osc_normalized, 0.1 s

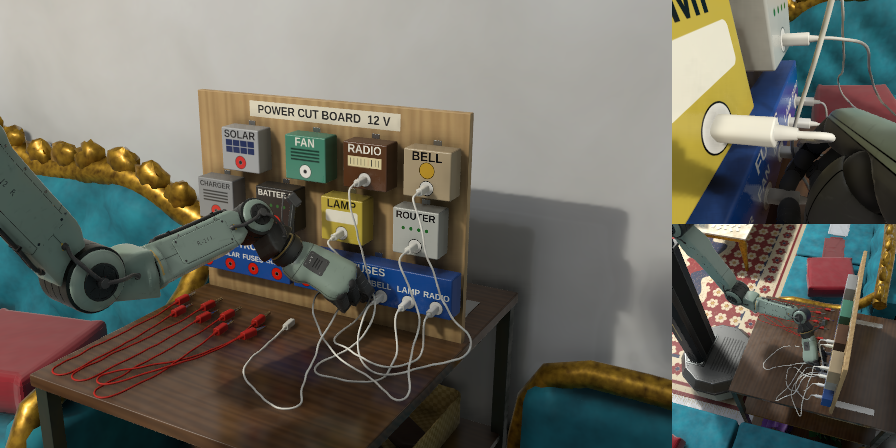R 783 -206 76, 63 2 -77, -6 -99 -8, 0, tips 18 46 127, 24 70 132, 8 54 75, -14 52 67. Base. Camera -471 -949 694, 81 50 -31, 52 -85 -1

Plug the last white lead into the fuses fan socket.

[0.016, -0.005, -0.001, 0.000, 0.000, 0.000, 1.00, 0.000, 0.000, 0.000, 0.000, 0.000, 0.000, 0.000, 0.000, 0.000, 0.000, 0.000, 0.000, -0.003, 0.000, -0.001]
